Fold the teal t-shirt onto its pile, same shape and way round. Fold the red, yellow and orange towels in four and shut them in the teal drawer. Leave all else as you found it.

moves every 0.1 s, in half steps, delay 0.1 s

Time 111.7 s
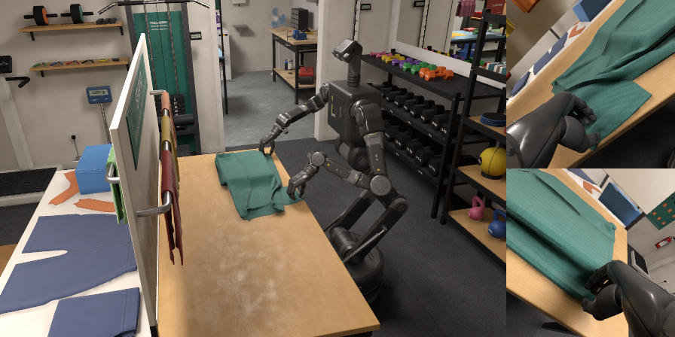C527 R513755808499600499403499476016t515531624i521562625m504562625r487561622l472564609e592698870 L545755682500600500599500514019t515472625i521439626m504438626r487438622l472433610e636725647

R496504497t500504500i500495500m500495500r500495500l500494500 L495504497t500495500i500507500m500506500r500506500l500506500
R496504497t500504500i500494500m500495500r500494500l500494500 L494504499t500494500i500507500m500506500r500506499l500506499
R495504497t500504500i500494500m500495500r500494500l500494500 L494504499t500494500i500508499m500506500r501506499l500506499
Rt500505500i500494500m500495500r500494500l500494500 L494504499t500494500i500508498m500506500r501506500l500506500
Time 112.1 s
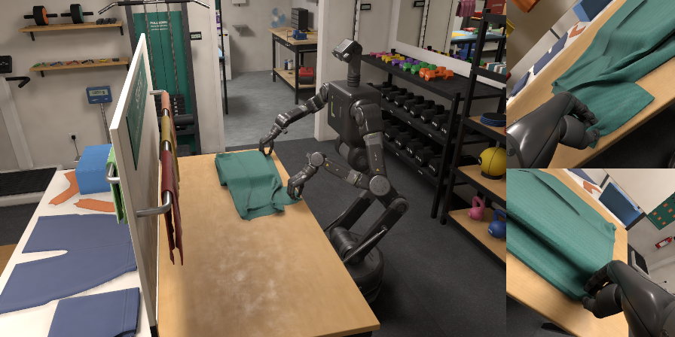C527 R512755807499600500403499476007t515534624i521556626m504555625r487555622l472556610e591699870 L544755681500600500599500514006t515467625i521447626m504445626r487446622l472440609e635726647

Rt500505500i500494499m500495500r500494500l500494500 L495504497t500493499m500506499r500505500
R500504498t500506500i500493499m500495500r500495500 L495504497t501495498i500502499m500502499r500505500l500505500
Rt500507500m500494500 Lt502478492i499510496m501505497l500507500
Rt500511497i499494498m500497499 Lt505463483i498518491m501509495
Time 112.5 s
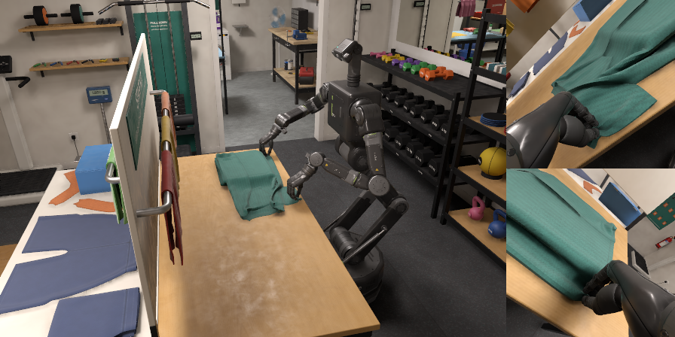C527 R511755807499600500403499476001t515535626i522551626m504551626r487548622l472550610e590699869 L543755681500600500599500514000t514466625i521452625m504450625r487452622l472446609e634726647

Rt503530488i498485494m501491496 Lt507453474i497524487m501512494
Rt505545476i496477488m502487493 Lm501511494
Rt507548471i498474486m502485492
hold
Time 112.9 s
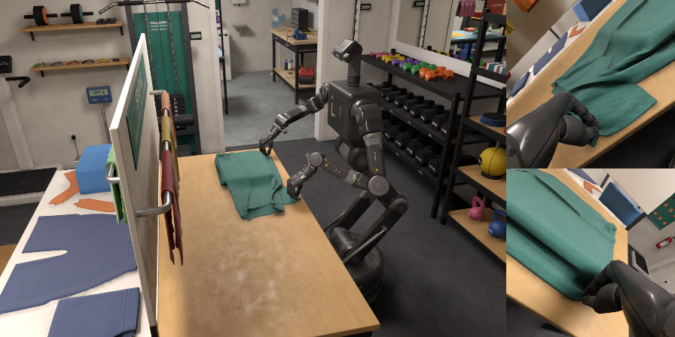C527 R511755807499600500403499476000t514537626i520550625m502549626r487547622l472549610e590699869 L543755681500600500599500514000t515463625i521451625m507451625r488453622l472451609e634726647

Rt507547472m503487493
Lt507455473m498512493
hold
hold
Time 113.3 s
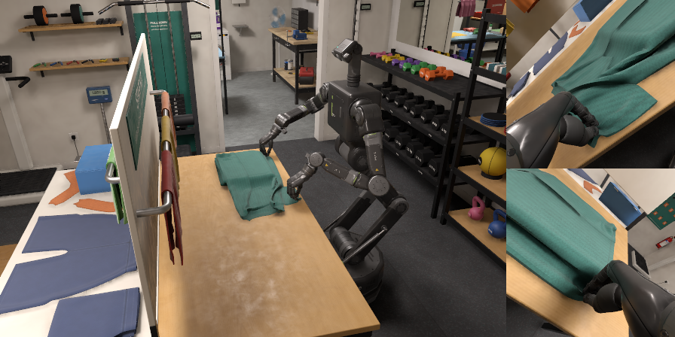C527 R512755807499600500403499476000t514539625i521550626m504549626r487547622l472549610e590699869 L543755681500600500599500514000t515463625i521451625m506451625r488453622l472451609e634726647

hold
R502500500 L500496500500500498500
R502496500 L502490500501500496500
R502494500 L502482502501500494500
R502490500 L502478502501500494500
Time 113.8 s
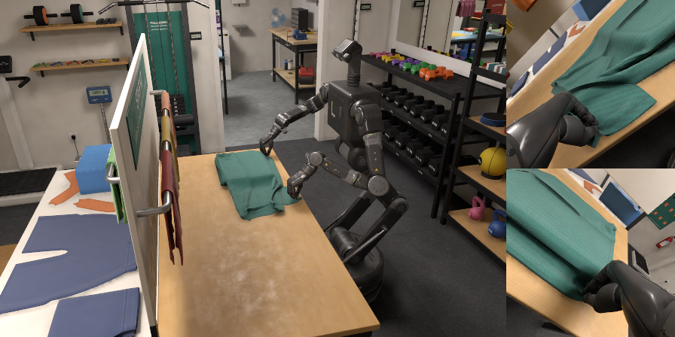C527 R512755807500600500403500476000t514539625i521550626m504549626r487547622l472549610e591699870 L543754681501600500599499514000t514463625i521451625m506451625r488453622l472451609e633726647

R502486500 L504476503501500494500
R502486500 L504474503499500494500
R502486498 L504472503501500494500
R502486498 L503472505501500494500
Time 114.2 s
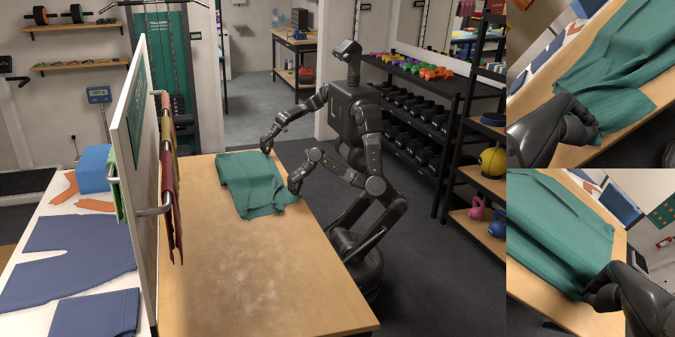C527 R513752808500600500403500476000t514539625i521550626m504549626r487547622l472549610e591697871 L544749682505600500599495514000t514462625i521451625m506451625r488453622l472451609e629726646

R500484500 L503470505502500492500
R500482500 L505468505502500492500
R500482498 L505468503502500492500
R500484498 L505466503500500492500
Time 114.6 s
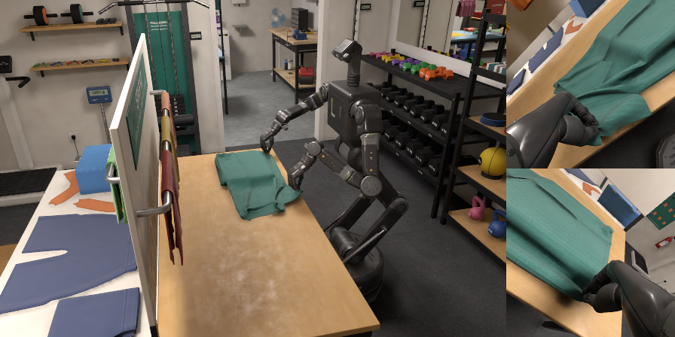C527 R513749808500600500403500476000t514539625i521550626m504549626r487547622l472549610e590695872 L546743683510599502599490514000t514462625i521451625m506451625r488453622l472451609e624726647

R498484500 L505464505500502492500
R498482500 L507462507502502492500
R498482498 L507460507501500494500
R496482497 L508458510501500494500e459486492
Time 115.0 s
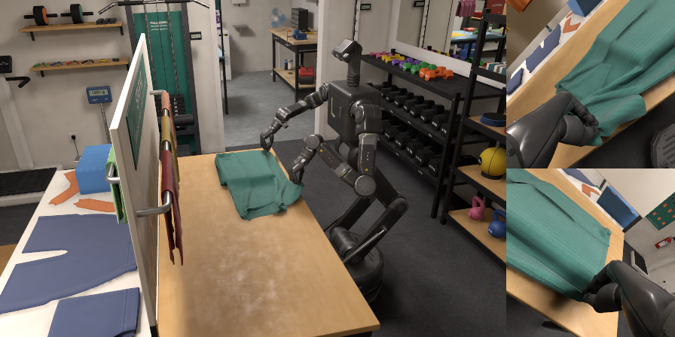C527 R513746808500600500403500476000t514540625i521550626m504549626r487547622l472549610e590693873 L547736685515599502598485513000t514462625i521451625m506451625r488453622l472451609e617726647

R495482497 L510458510501500494500e455476479
R495482497 L508458510501500494500e451466470
R493482496 L508458510501500494500e448448453
R491482496 L507458507501500494500e448434443
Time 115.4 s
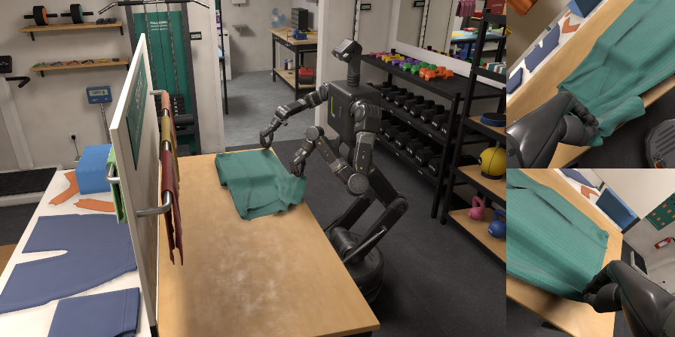C527 R512742808500600500403500476000t514540625i521550626m504549626r487547622l472549610e588692873 L549727687519598502597481513000t514462625i521451625m506451625r488453622l472451609e608721644

R493486496 L507464506501500494500e455434448
R493486496 L505468505501500494500e463442462
R493486496 L502472502e473456474
R493488496 L500476500e481468482
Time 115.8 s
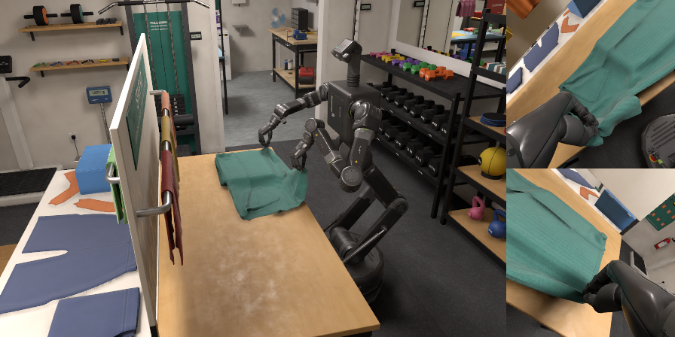C527 R511739807500600500403500476000t514540625i521550626m504549626r487547622l472549610e586691873 L551719689523597502596477513000t514462625i521451625m505451625r488453622l472451609e598708634

R490488498 L495480497502500502500e488478487
R488488498 L489482496501498506500e490480488
R489488496 L483484494501498506500e490478488
R489490496 L479486494499500506500e492476488
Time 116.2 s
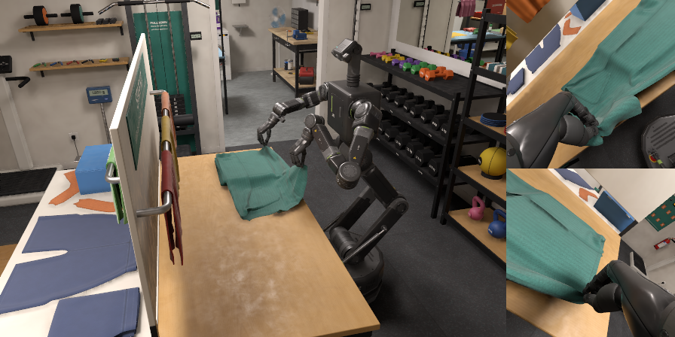C527 R509737807500600500403500476000t514540625i521550626m504549626r487547622l472549610e585692872 L550715689521598503597479514000t514462625i521451625m505451625r488453622l472451609e595702631

R487492495 L475488493498500508500e493472486
R487492495 L473488492498500508500e493468484
R487492495 L471490492501498506500e493466482
R486492497 L471490492501498506500e495466485
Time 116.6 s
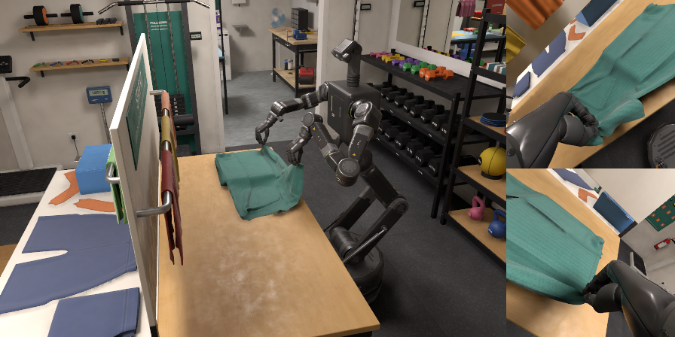C527 R506735806500600500403500476000t514540625i521550626m504549626r487547622l472549610e582693871 L545712688516599502598484514000t514462625i521451625m505451625r488453622l472451609e593697628

R488494498 L473494490e496478491
R491494496 L473494490499500504500
R491494496 L475496491499500506500
R491496496 L479496492
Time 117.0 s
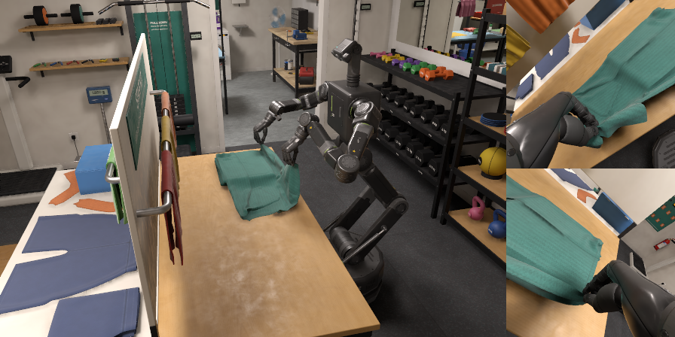C527 R503734805500600500403500476000t514540625i521550626m504549626r487547622l472549610e580694869 L539711686513599502598487515000t514462625i521451625m505451625r488453622l472451609e592692626

L487498495
R498498500 L496498499502500502500
hold
hold
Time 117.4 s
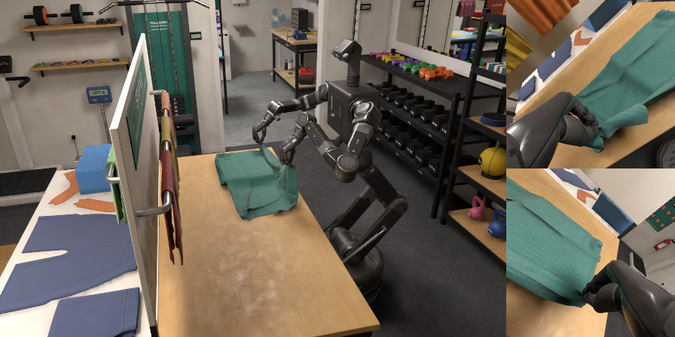C527 R502734805500600500403500476000t514540625i521550626m504549626r487547622l472549610e579695869 L535711685511599502598489515000t514462625i521451625m505451625r488453622l472451609e592692626

hold
hold
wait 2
R498498498
hold
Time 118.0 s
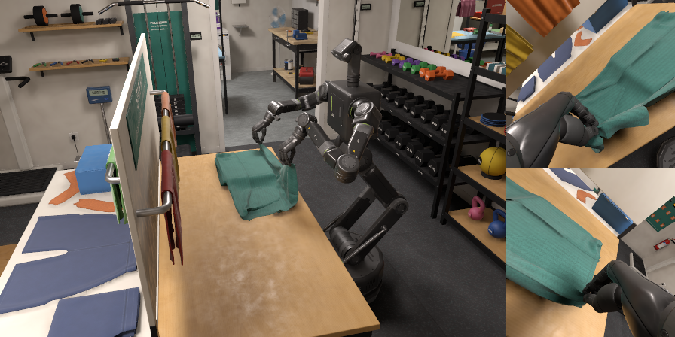C527 R502734805500600500403500476000t514540625i521550626m504549626r487547622l472549610e579695869 L536711685510599502598489515000t514462625i521451625m505451625r488453622l472451609e592692626

hold
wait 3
R498500498500500498500 L493498496
R495500497 L485500495500500498500
R490498498501500496500 L479500494
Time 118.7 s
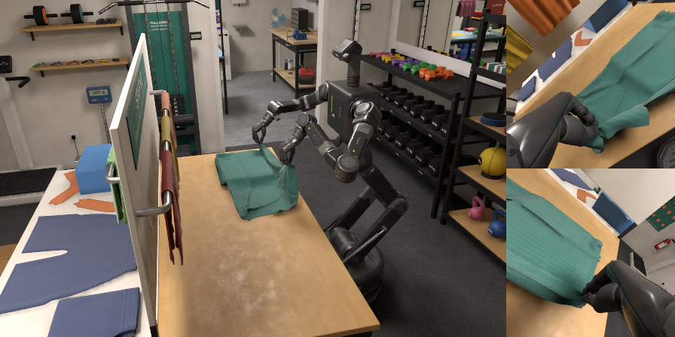C527 R501734805501600500403501476000t514540625i521550626m504549626r487547622l472549610e579696868 L535711685511599502598489515000t514462625i521451625m505451625r488453622l472451609e592692626

R490498498503500496500 L475502493501500496500
R490498498501500494500 L473502492
R491500496501500494500 L473504492500500498500
R489498496501500494500 L471504490500500498500
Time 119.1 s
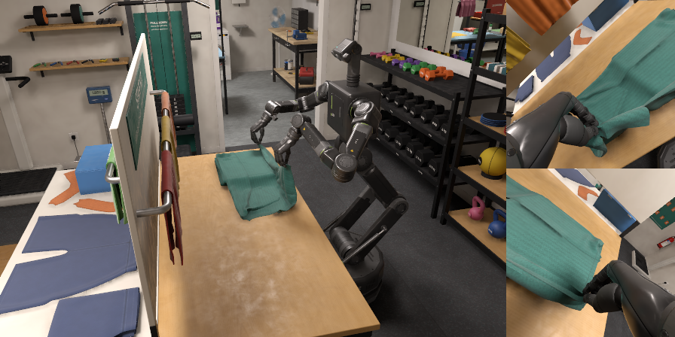C527 R499734805504600501403504476000t514540625i521550626m504549626r487547622l472549610e576697866 L529711684513599502598487515000t514462625i521451625m505451625r488453622l472451609e590692627

R489500496503500495500 L467506489501500496500
R486500497501500494500 L466508489501500496500
R486500497501500494500 L466510489501500496500
R488500498501500494500 L467512489501500496500
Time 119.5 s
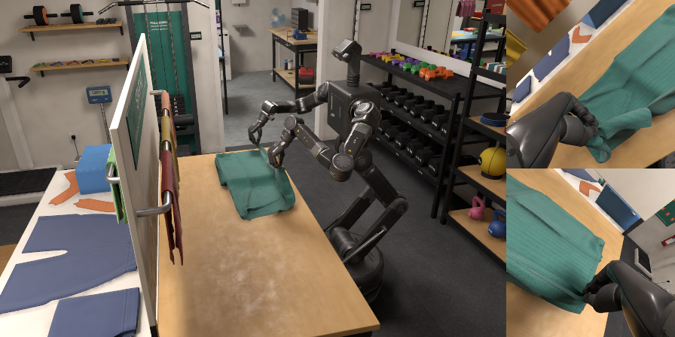C527 R497734804509600502403509476000t514540625i521550626m504549626r487547622l472549610e572698864 L522713682516599503598484515000t514462625i521451625m505451625r488453622l472451609e587692628

R488500498502500492500 L466514489501500496500
R488500498504500493500 L466514489501500496500
R489500496504500493500 L465516491499500496500
R489502496502500492500 L467518489
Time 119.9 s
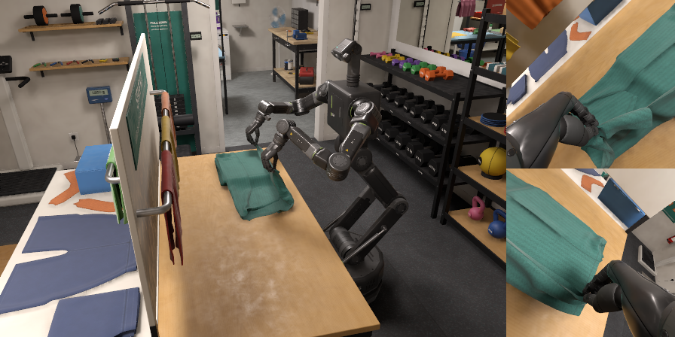C527 R494735804514599504404514476000t514540625i521551626m504549626r487547622l472549610e568700861 L515716679520598503597480515000t514462625i521451625m505451625r488453622l472451609e584692631

R489502496501500494500 L467518489501500496500
R490502498501500494500 L469520490
R490502498501500494500 L469522490501500496500
R492502498501500494500 L471526490501500496500
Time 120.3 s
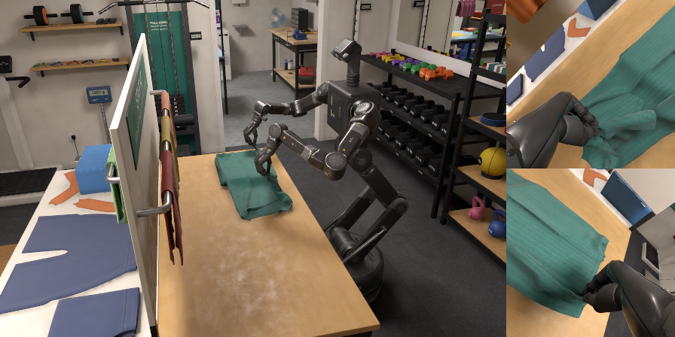C527 R492736803519598505405520476000t514540625i521551626m504549626r487547622l472549610e564701857 L508721677523597503596477515000t514462625i521451625m505451625r488453622l472451609e581692633

R493504496501500494500 L471528490501500496500
R493504496501500494500 L473532490501500496500
R492504498503500495500 L475532491
R494506499503500496500 L477534491500500498500
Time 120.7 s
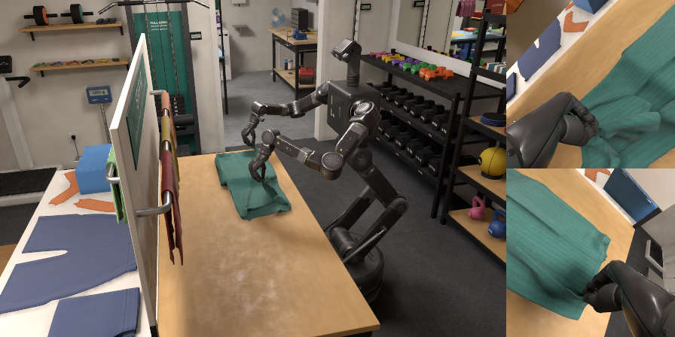C527 R490737803524597505406524476000t514540625i521551626m504549626r487547622l472549610e561701855 L502728675526596504595473515000t514462625i521451625m506451625r488453622l472451609e578693636

R495506497501500496500 L479534492500500498500
R496506497501500496500 L481532492501500496500
R496504499501500496500 L483530492
R496504499501500496500 L485528495500500498500
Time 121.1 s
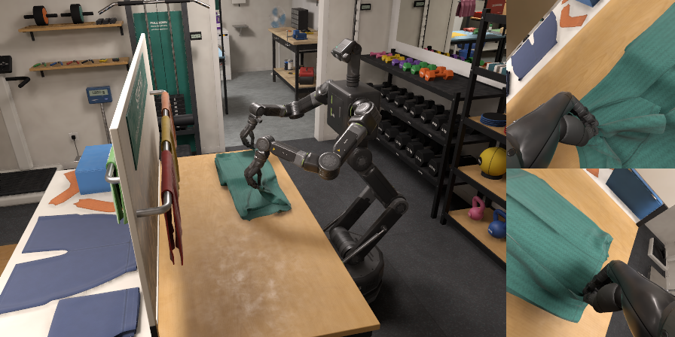C527 R488739802527596507407528477000t514540625i521551626m504549626r487547622l472549610e559702852 L497735674529596505595471514000t514462625i521451625m506451625r488453622l472451609e576695639

R496504497501500496500 L487528495
R498502498 L489524496500500498500
R500502500502500498500 L491520494
R500500500 L497510495
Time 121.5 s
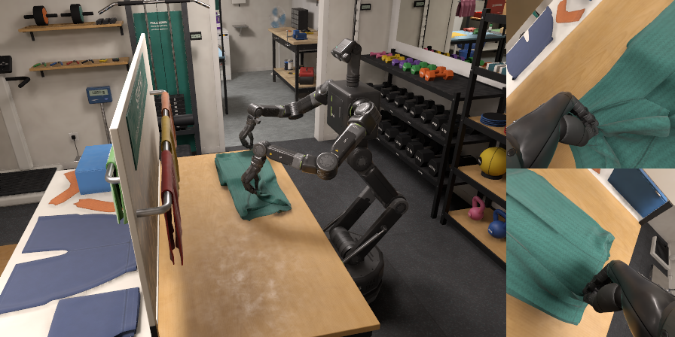C527 R488740802529595507407530477000t514540625i521551626m504549626r487547622l472549610e558702851 L494741673531595505594469514000t514462625i521451625m506451625r488453622l472451609e574696642

L500504498
hold
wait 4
R504496499 L502496498
hold
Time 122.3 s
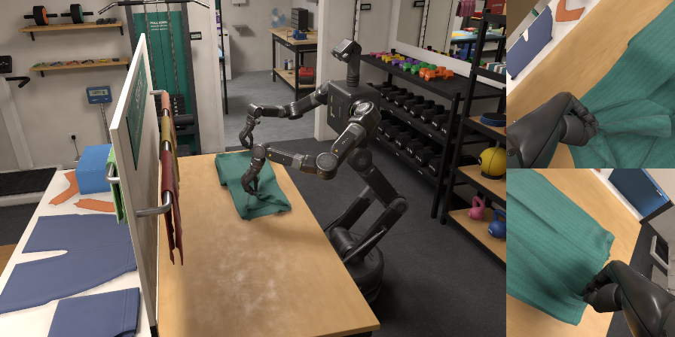C527 R487740802530595508408531477000t514540625i521551626m504549626r487547622l472549610e557702850 L493742673530595505594469514000t514462625i521451625m506451625r488453622l472451609e574697643

hold
L502496500
hold
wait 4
R500500500 L498504498
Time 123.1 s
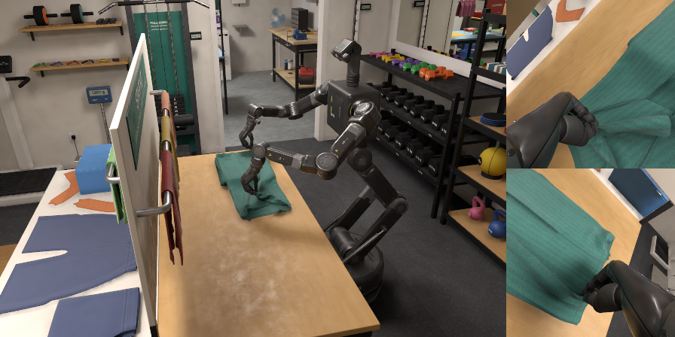C527 R488740802530595508408531477000t514540625i521551626m504549626r487547622l472549610e557702851 L493742673530595505594469514000t514462625i521451625m506451625r488453622l472451609e574697643

R500502500 L496510497
R500504498 L493516496
R500504498 L491518496
R498504498 L491518494
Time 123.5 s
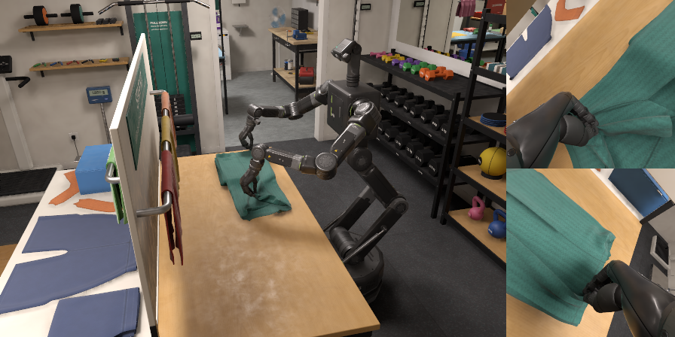C527 R487741802530595508408531477000t514540625i521551626m504549626r487547622l472549610e557702850 L492745672531595505594469514000t514462625i521451625m506451625r488453622l472451609e573697644

R498504498 L491518494
R500504498 L491516496
R500502500 L493512496
L496504499
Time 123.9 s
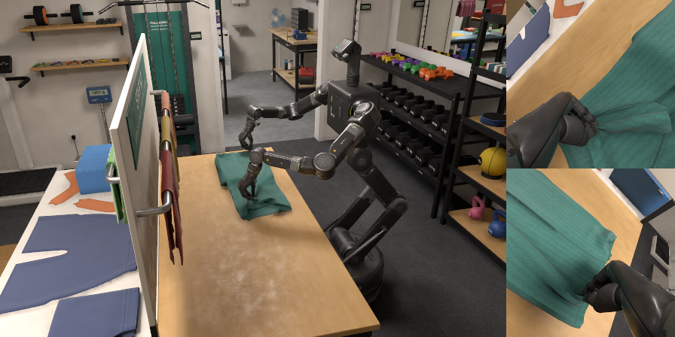C527 R487742802530595508408531477000t514540625i521551626m504549626r487547622l472549610e557703850 L490749672531595505594469514000t514462625i521451625m506451625r488453622l472451609e572698646

hold
R502498498 L502498498
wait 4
Rt507543474 Lt507457475r500499500
R500496500t505530484i498484492m501495495r500507501l499506501 L500496500t505469485i498514493m499503497r499493501l499494501
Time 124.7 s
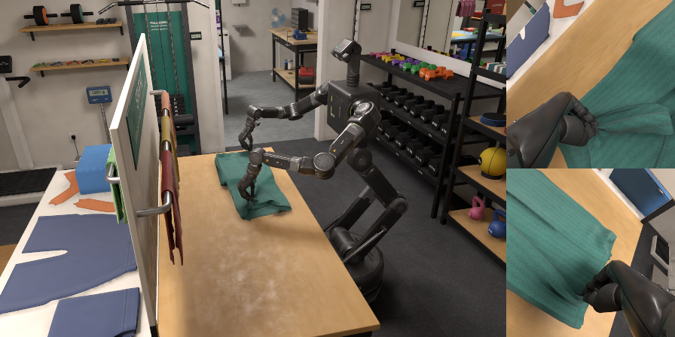C527 R487743802530595508408531477000t514540625i521551626m504549626r487547622l472549610e557703850 L489749671530595505594469514000t514462625i521451625m506451625r488453622l472451609e572698646

Rt502503496i500507500m500513500r499516501l498516501 Lt502497497i500491501m498487500r499484501l498484501
R500494498t501482500i500520500m500526502r500524500l500524500 L500494500t500517500i500478500m499480500r499473502l499477501
R500494498t501476501i499521500m500522500l501521499 L500494498t500523501i499475500m500483500r500481500l501482500
R500494498t500476502i499520499m500515499r501509499l502512499 L498494498t500522501i498480498m500484500r501491499l501490499
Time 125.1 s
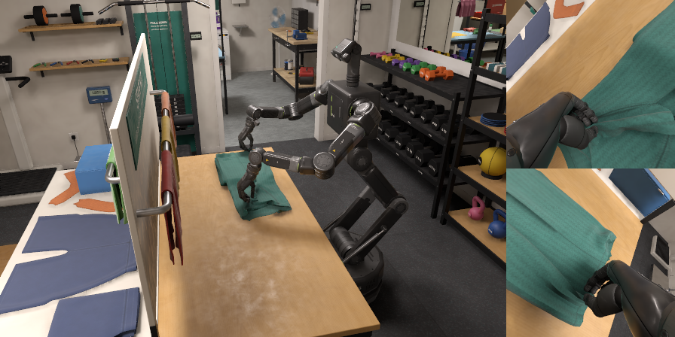C527 R486742802530595508408531477016t515534623i521562626m504567627r487566623l471568611e557703850 L489749671530595505594469514015t515467624i522438626m504436625r487433623l470433611e572698646

R500494498t500490500i500508499m500504498r501506499l501506499 Lt500509500i499492499m500492500r501496498l502493498
R498494498t500498500 L498494500t500501500i499499500
R498494500t500501500i500499500m500499500
R500494500 L500494498l500499500
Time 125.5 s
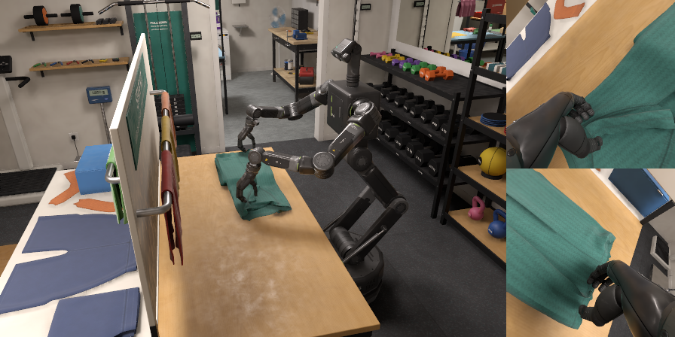C527 R486742802530595508408531477042t515518624i521575625m504575625r488574621l472577609e556703849 L488748671530595505594469514042t515482624i521425625m504426625r488426621l473424609e571697646

L500496498
R500494498 L498494498
hold
R500496498 L500496500
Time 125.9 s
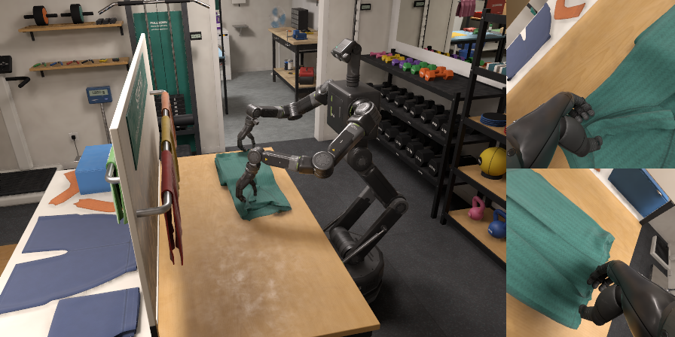C527 R485741802530595508408530477041t515519624i521574625m504574625r488575621l472577609e556702849 L488747671530595505594469514041t515481625i521425625m504426625r488426621l472423609e571697647

hold
hold
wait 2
R500488500499500504500 L496484497499500504500e497488493
R496476499498500508500 L491470494498500508500
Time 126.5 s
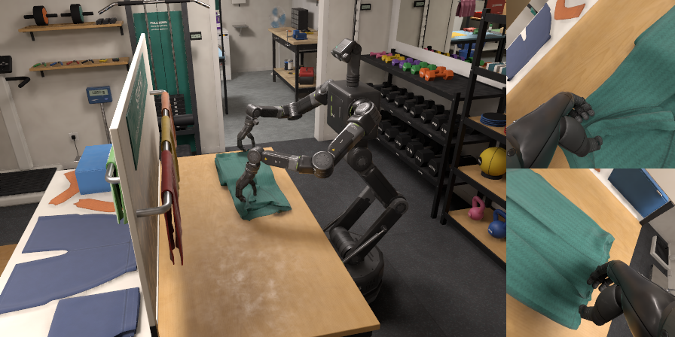C527 R485741802529595508408530477041t515519624i521574625m504574625r488575621l472577609e556702849 L487747671530595505594469514041t515481625i521425625m504426625r488426621l472423609e571697647

R496468499496500509500 L488460489498500512500
R496464497496500511500 L488458487497498514500
R498462498497500514500 L489454483499500514500
R500458498497500516500 L492454480499502516500
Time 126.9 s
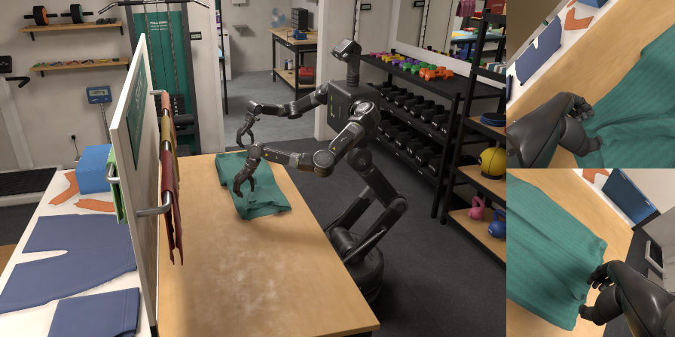C527 R484734801522597505406523476041t515519624i521574625m504574625r488575621l472577609e557701851 L484739669522597503596478515041t515481625i521425625m504426625r488426621l472423609e571694644

R505458497497496516500 L497454473499502516500
R507458493495492515500 L501456467497502514500
R510460490495490513500 L502460460497504514500
R511464484496490511500 L505464456499504514500
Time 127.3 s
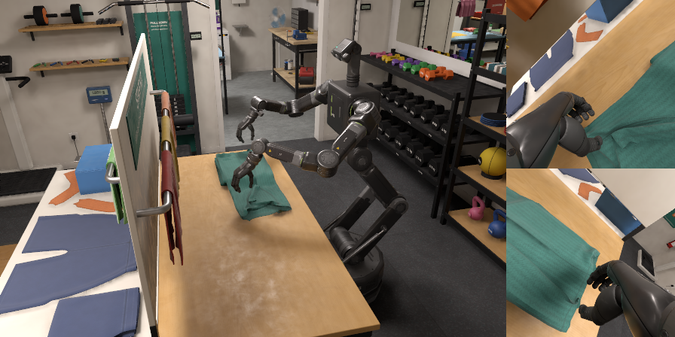C527 R484726801511599503405511472041t515519624i521574625m504574625r488575621l472577609e559699854 L483730663512599501598488514041t515481625i521425625m504426625r488426621l472423609e574692639

R514468482498490512500 L508470453500504512500
R514470482498492512500 L508474453500504510500
R513476484496494509500 L508480459498502508500
R513480486496494507500 L509484465498502508500
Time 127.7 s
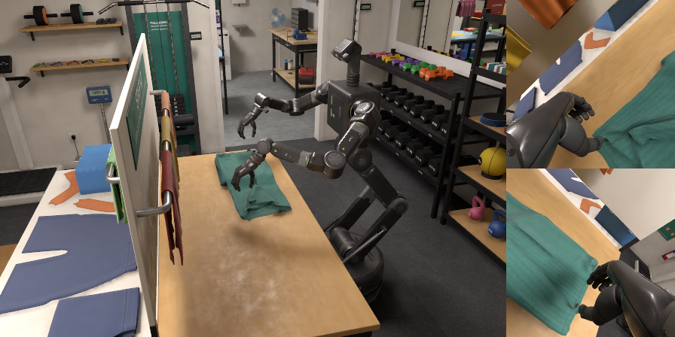C527 R486720797502600501406502466041t515519624i521574625m504574625r488575621l472577609e560698856 L483724653503600500599497511041t515481625i521425625m504426625r488426621l472423609e579690633

R510488492 L506492479
hold
hold
hold
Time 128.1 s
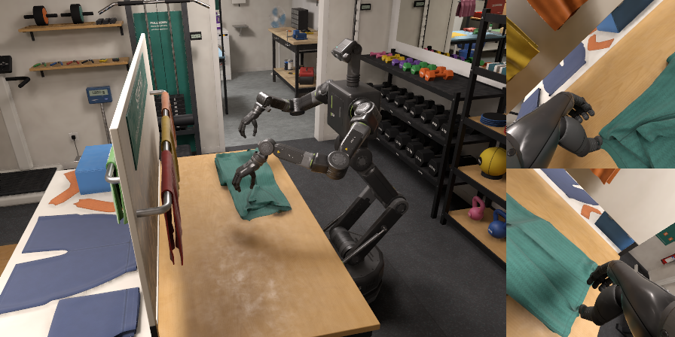C527 R487718795500600500407500464041t515519624i521574625m504574625r488575621l472577609e561698857 L484723650500600500599500510041t515481625i521425625m504426625r488426621l472423609e582690631

hold
B501503499
B502512497
B505525494
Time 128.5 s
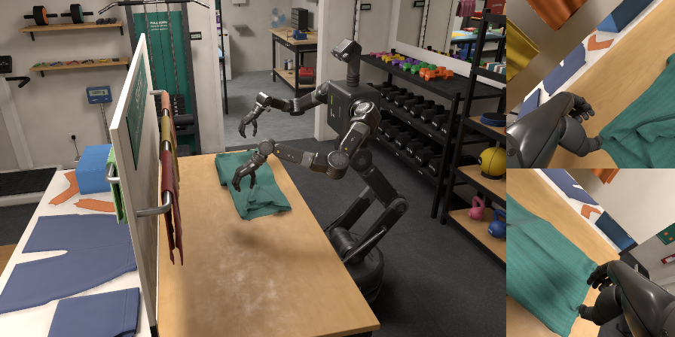C527 R487718795500600500407500464041t515519624i521574625m504574625r488575621l472577609e561698856 L484723650500600499600500510041t515481625i521425625m504426625r488426621l472423609e582690630

B508538492
B510548489
L502502490 B511554488
B511557487
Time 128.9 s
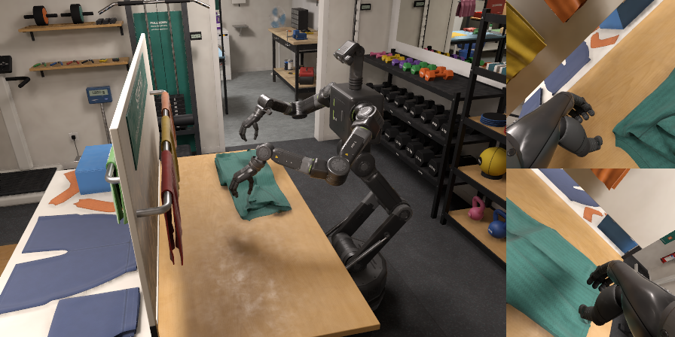C527 R489718780500600500406500467041t515519624i521574625m504574625r488575621l472577609e563698842 L481723634500600500600500507041t515481625i521425625m504426625r488426621l472423609e580690615

B511557487
B511553487
B510546489
B507536492
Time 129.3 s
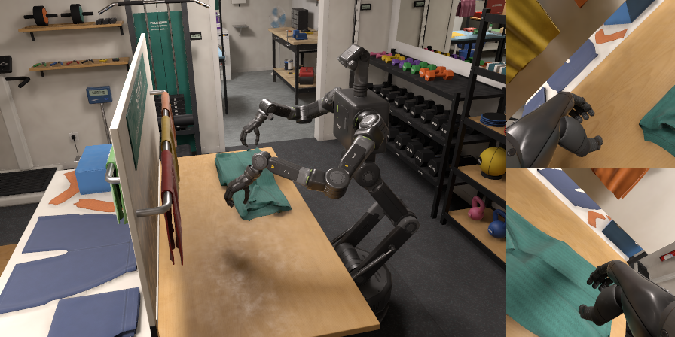C527 R490718760500600500404500471041t515519624i521574625m504574625r488575621l472577609e568698819 L477723615500600500600500503041t515481625i521425625m504426625r488426621l472423609e574690592

B505525495
B502511497
hold
hold
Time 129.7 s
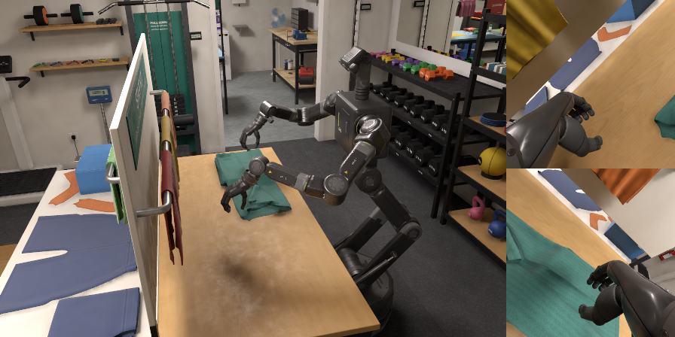C527 R490718753500600500404500472041t515519624i521574625m504574625r488575621l472577609e570698809 L475723608500600500600500502041t515481625i521425625m504426625r488426621l472423609e571690581

hold
hold
hold
hold
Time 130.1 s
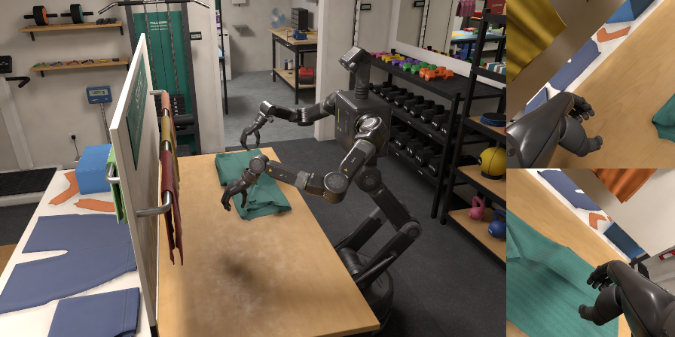C527 R490718754500600500404500472041t515519624i521574625m504574625r488575621l472577609e569698809 L475723609500600500600500502041t515481625i521425625m504426625r488426621l472423609e571690582

hold
hold
hold
hold
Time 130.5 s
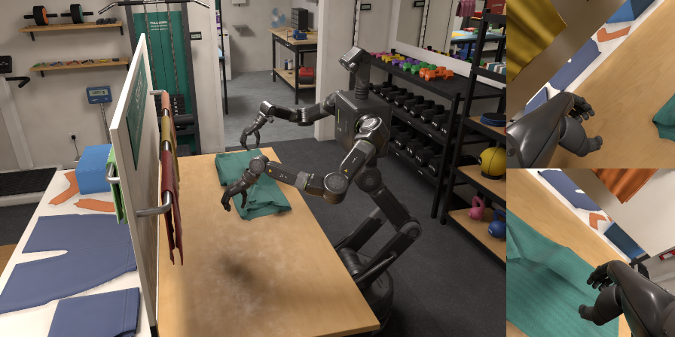C527 R490718754500600500404500472041t515519624i521574625m504574625r488575621l472577609e569698809 L475723609500600500600500502041t515481625i521425625m504426625r488426621l472423609e572690581

R508498485500494500500t500505500i500496500m500496500r500496500l500496500 L504498502500504500500t500495500i500504500m500504500r500504500l500505500
R513498471500488500500m500495500r500495500l500495500 L507498505498510502500i500505500
R517498462500486500500i500496500 L509500507498512502500m500504500r500504500
R519498460500484500500t500509498i500496499m500498499 L509500509498514502500t500491498i500504499
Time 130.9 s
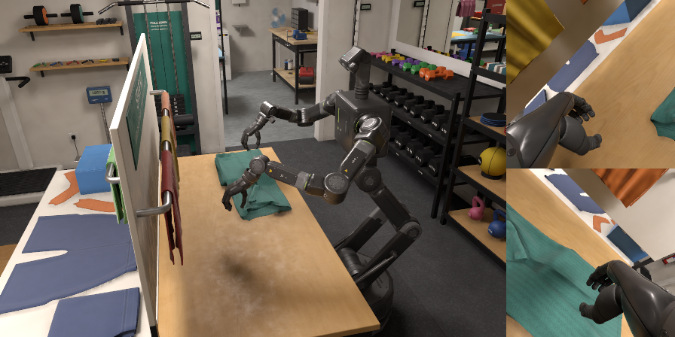C527 R492718750500600500406500467033t515523624i521571625m504570625r488571621l472573609e569699808 L476723610500600499600500497033t515477625i521429625m504429625r488429621l472427609e572690581

R519500456500482500500t500501500i500499500m500499500 L509500511498516502500t500499500i500501500m500501500
R522500452500480500500t500506499i500498500m500498500 L511502511496516502500
R522500446500480500500t501511497i500495499m500496499 L511502513496516502500
R525502444500478500500t500497500i500500501m500501500 L510504515496518502500
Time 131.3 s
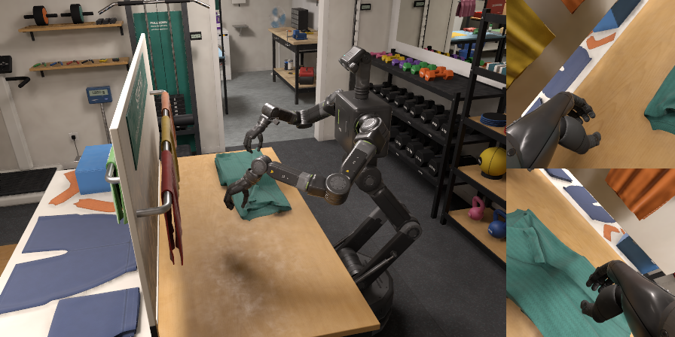C527 R496719740500600500411500454026t515528624i521569625m504568625r488570621l472572609e567700805 L477724612499600496599501486029t515474624i521431625m504430625r488430621l472428609e573690580

R525502443500476500500 L510504515498520502500t500501500
R525504439500474500500t499491502i500503501 L510506515496522504500
R528506437498474500500 L510506517496522504500
R530508435498474500500 L510510517496522502500
